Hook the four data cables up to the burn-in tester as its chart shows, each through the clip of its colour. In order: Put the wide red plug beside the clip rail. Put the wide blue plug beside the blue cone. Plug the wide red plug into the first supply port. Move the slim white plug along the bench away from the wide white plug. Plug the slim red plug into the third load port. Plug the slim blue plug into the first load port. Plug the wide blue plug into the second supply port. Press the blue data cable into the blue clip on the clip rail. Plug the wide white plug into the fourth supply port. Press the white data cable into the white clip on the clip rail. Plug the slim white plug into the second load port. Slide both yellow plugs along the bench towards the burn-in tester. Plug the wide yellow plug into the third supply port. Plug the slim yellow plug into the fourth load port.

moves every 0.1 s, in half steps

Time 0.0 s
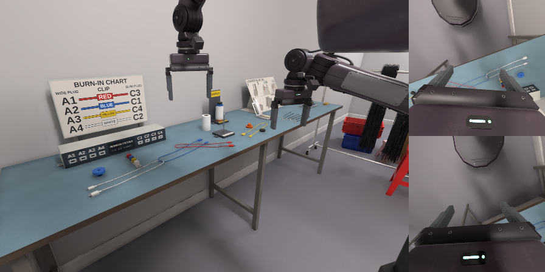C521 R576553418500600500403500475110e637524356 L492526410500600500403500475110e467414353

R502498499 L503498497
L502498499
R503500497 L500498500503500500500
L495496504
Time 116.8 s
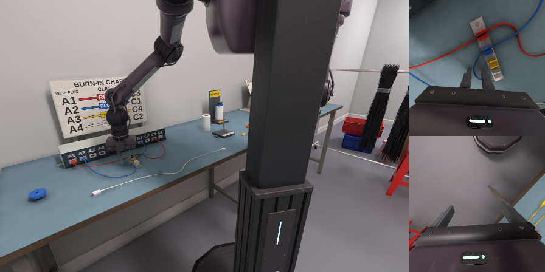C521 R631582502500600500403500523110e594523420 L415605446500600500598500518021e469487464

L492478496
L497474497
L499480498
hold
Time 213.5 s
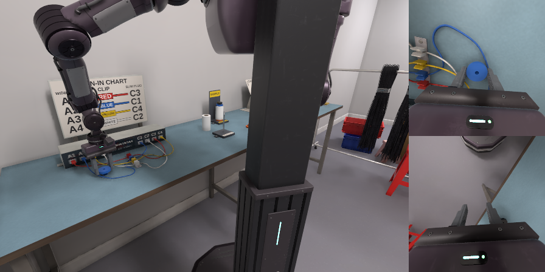C521 R609581512500600500405500530044e595524424 L399604430500600500433500425047e422482382

hold
hold
L503490497
L503474497
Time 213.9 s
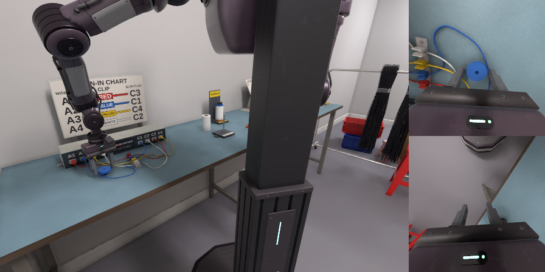C521 R609581512500600500405500530044e595524424 L400604430500600500433500425059e421481381

L503454495500496500500
L507438484500488500500
L511432476500482500500e469404499
L517448473500478500500e477418503
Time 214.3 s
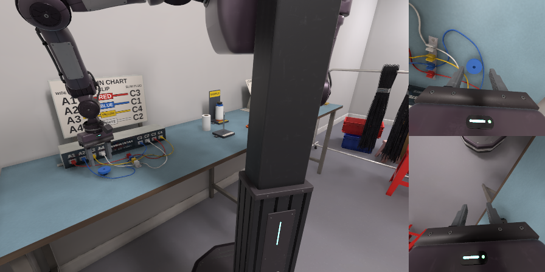C521 R609581512500600500405500530044e595524424 L401590427500600500441500419059e416466380

L523466474500476500500e494456489
L523474471500474500500e510486464
L519470467500472500500e527508435
L520462458500466500500e550528406
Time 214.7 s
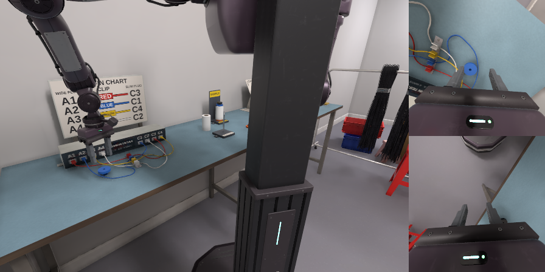C521 R609581512500600500405500530044e595524424 L405584421500600500460500409059e418461371

L524456450500460500500e568542399
L525458452500462500500e570540415
L523466461500468500500e561532438
L517474473500474500500e550530460
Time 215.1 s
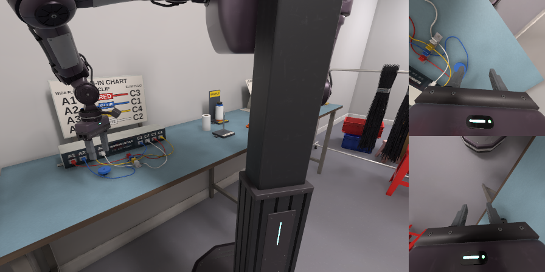C521 R609581511499600500405500530044e595523424 L410575411500600500485500401059e433469352

L513482482499482498500e540530473
L508490488499490498500
hold
hold
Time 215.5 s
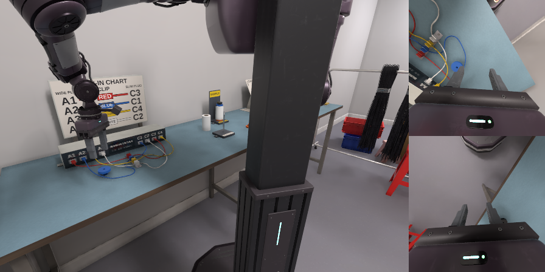C521 R609581512500600500405500530044e595523424 L411574410500600500492500400059e438472349

hold
hold
hold
hold
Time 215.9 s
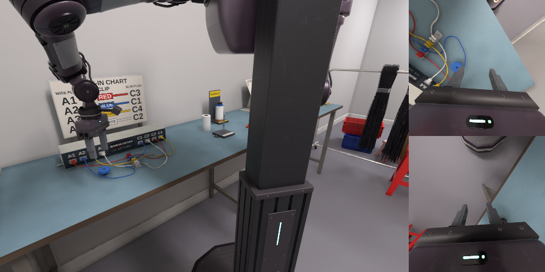C521 R609581512500600500405500530044e595523424 L411574409500600500492500400059e438472349

hold
hold
hold
hold
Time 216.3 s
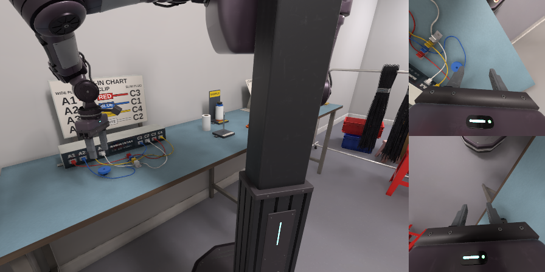C521 R609581512500600500405500530044e595523424 L411574409500600500492500400059e438472349

done
